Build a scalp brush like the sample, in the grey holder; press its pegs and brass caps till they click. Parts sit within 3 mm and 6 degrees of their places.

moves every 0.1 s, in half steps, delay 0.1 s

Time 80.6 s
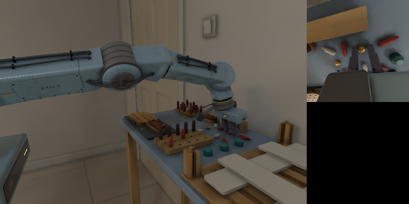C513 R564568414523597511542500409022e480505372

hold
hold
R500500500500500500478
hold
hold
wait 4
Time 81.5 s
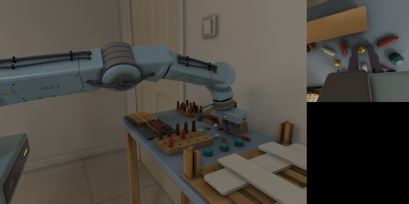C513 R564568414523597511542500409015e480506372

hold
hold
hold
R500498500
R498486499
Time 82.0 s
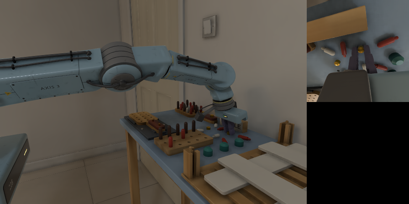C513 R564568414523597511542500409014e480505372

R496470500
R478450502
R459438506e489412455
R442438506e485406449
R430452510
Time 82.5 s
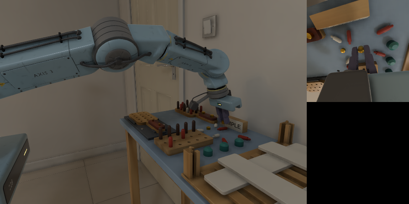C513 R554554415523597511542500409014e478488364

R417464510
R404480511
R395494512500500500500
R392500515
R393500513e466440489
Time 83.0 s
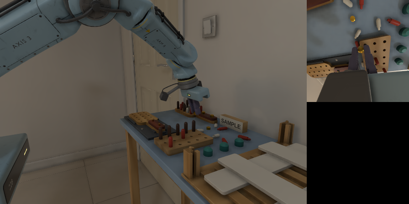C513 R527550418524596511541500409014e469465357

R393500513e465446496
R394506514e464450506
R412518512e474468514
R440528507
R469530503
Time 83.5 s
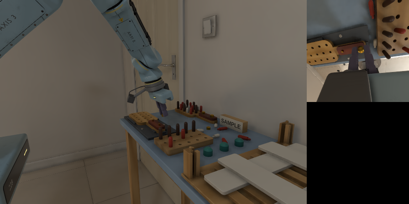C513 R504553421524597511541500409014e461454359

R490524503
R497514501
R500502500
hold
hold
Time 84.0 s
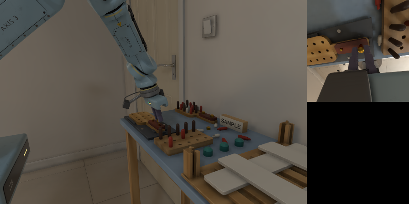C513 R503556421523597511542500409014e462455360

hold
R500504500
R500508500
R500512500
R500514500
R500516500
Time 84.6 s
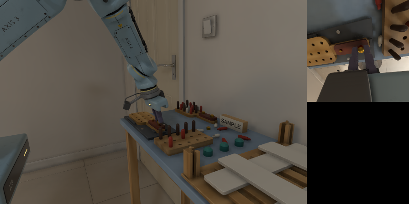C513 R503559421523597511541500409014e463456361

R498518499
R498520499
R498526499501500503500
R498528499500500504500
R498522499
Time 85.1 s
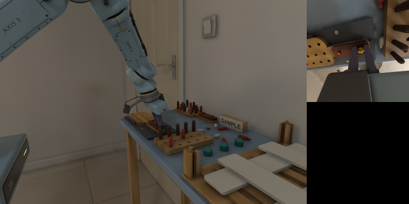C513 R503561421524596512542501409014e463457361

R500510500499500502500
R500500500
R500498500500500500500
hold
hold
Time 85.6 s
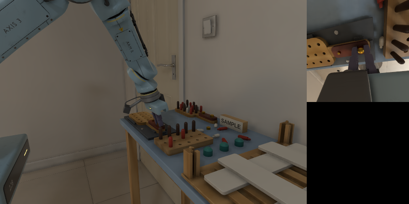C513 R503560421523597511542501409014e463457361

hold
R500498500500500500510
R500498500500500500505
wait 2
R500498500
R499486502
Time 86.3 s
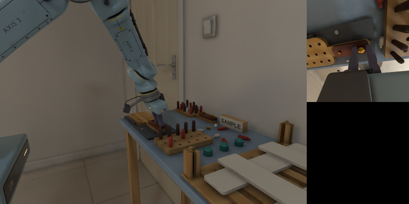C513 R503560421523597511542500409019e463456361

R504470501
R521452495499498504500
R545444487495498507500e507502469
R572464478494496511500e526530471
R592486470495494513500e539554482
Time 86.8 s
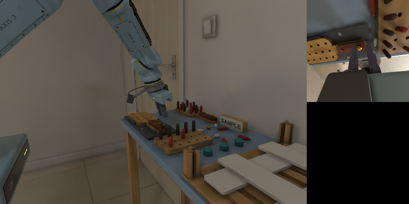C513 R512549418519598509543500410019e464457356

R602500467494494515500e542566496
R601502469493496514500e542572513
R593514475493496512500
R584526476494494511500
R572536478495494509500
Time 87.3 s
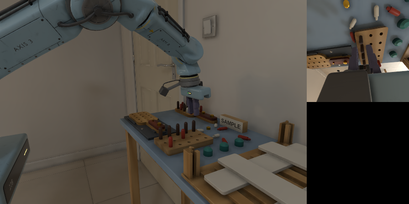C513 R538551411505600504548501412019e475477360

R563550481495496509500
R552554485493498506500
R535546492
R516530497
R506514496500500500500
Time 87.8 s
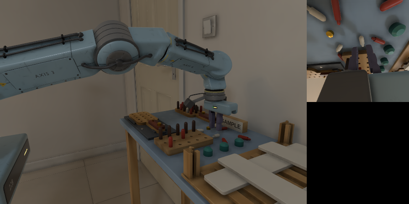C513 R550563407500600500550500413019e479496369

hold
hold
hold
hold
hold
R500506500
